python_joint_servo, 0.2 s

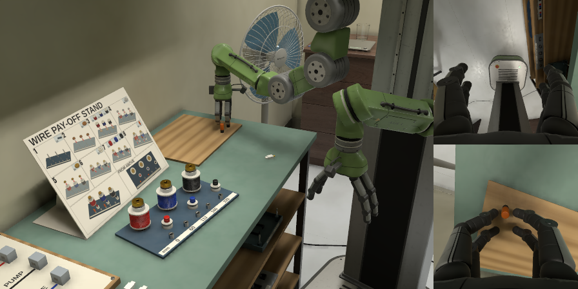R joints 95 1 44 61 49 -133 -81, 42 -649 42, 0 0 -100, 82 58 0, 24, tips 18 -20 147, 18 20 146, -18 20 146, -18 -20 146. L joints -28 -42 96 54 127 139 -115, 387 35 125, 0 0 -100, 0 -100 0, 126, tips 18 74 147, 18 -74 147, -18 -74 147, -18 74 147. Torso joints 704. Base. Camera 1255 439 748, -65 -61 -45, -67 74 -3
right.servo_j([1.655, 0.021, 0.760, 1.060, 0.856, -2.327, -1.414])
right.gripper.move(0.024)
right.move_thumb(0.018, -0.020, 0.147)
right.move_index(0.018, 0.020, 0.146)
right.move_middle(-0.018, 0.020, 0.146)
right.move_ring(-0.018, -0.020, 0.146)
left.servo_j([-0.485, -0.734, 1.682, 0.940, 2.220, 2.418, -2.009])
left.gripper.move(0.126)
left.move_thumb(0.018, 0.074, 0.147)
left.move_index(0.018, -0.074, 0.147)
left.move_middle(-0.018, -0.074, 0.147)
left.move_ring(-0.018, 0.074, 0.147)
torso.move(0.704)
base.move(0.000, 0.000, 0.000)

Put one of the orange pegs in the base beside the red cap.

right.servo_j([1.656, 0.020, 0.759, 1.061, 0.855, -2.325, -1.415])
right.gripper.move(0.022)
right.move_thumb(0.018, -0.017, 0.147)
right.move_index(0.018, 0.018, 0.146)
right.move_middle(-0.018, 0.018, 0.146)
right.move_ring(-0.018, -0.018, 0.146)
left.servo_j([-0.485, -0.733, 1.680, 0.940, 2.220, 2.417, -2.008])
